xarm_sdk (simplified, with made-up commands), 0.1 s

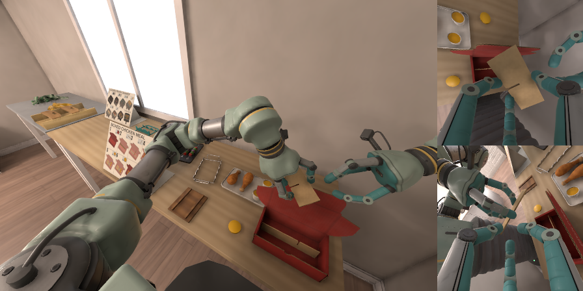R 470 -78 368, -35 78 -52, 26 -45 -85, 30, tips 0 -23 146, 20 12 146, -20 12 147. L 448 9 330, 27 -46 -85, 43 -73 53, 48, tips 0 49 148, 19 -13 147, -20 -13 148. Base. Head 30 35. Camera 104 43 665, 71 41 -58, 50 -87 0
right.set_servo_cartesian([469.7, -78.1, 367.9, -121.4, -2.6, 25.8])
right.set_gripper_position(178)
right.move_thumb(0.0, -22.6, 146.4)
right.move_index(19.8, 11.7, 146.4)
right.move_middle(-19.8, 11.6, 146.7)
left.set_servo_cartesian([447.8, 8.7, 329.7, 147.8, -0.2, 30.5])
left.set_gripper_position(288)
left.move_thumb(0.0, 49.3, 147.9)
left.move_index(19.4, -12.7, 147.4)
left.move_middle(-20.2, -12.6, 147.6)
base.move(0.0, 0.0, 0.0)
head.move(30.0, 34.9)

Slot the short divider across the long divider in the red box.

right.set_servo_cartesian([469.0, -76.7, 368.6, -121.4, -2.6, 25.8])
right.set_gripper_position(179)
right.move_thumb(0.0, -22.7, 146.3)
right.move_index(20.4, 11.5, 146.4)
right.move_middle(-19.9, 11.6, 146.6)
left.set_servo_cartesian([447.7, 10.8, 329.4, 147.8, -0.1, 30.5])
left.set_gripper_position(200)
left.move_thumb(0.0, 42.4, 147.7)
left.move_index(18.1, -8.6, 146.4)
left.move_middle(-18.3, -8.5, 146.4)
base.move(0.0, -0.1, 0.0)
head.move(29.9, 34.9)
